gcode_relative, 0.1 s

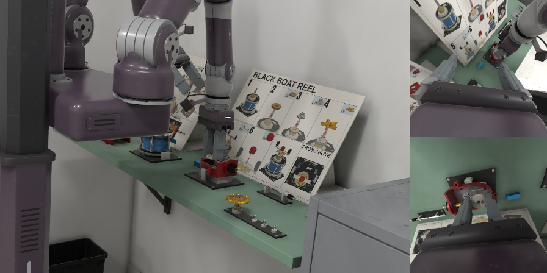R 392 -13 70, 1 0 -100, 1 100 0, 33. L 425 147 218, 34 -61 -71, -87 -50 1, 94. Base. Camera -615 -1272 511, 59 77 -24, 80 -59 8

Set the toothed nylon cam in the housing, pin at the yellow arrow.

T1 G91 G1 X0.1 Y-0.2 Z-2.0 A0.0 B0.0 C0.0 S0.0
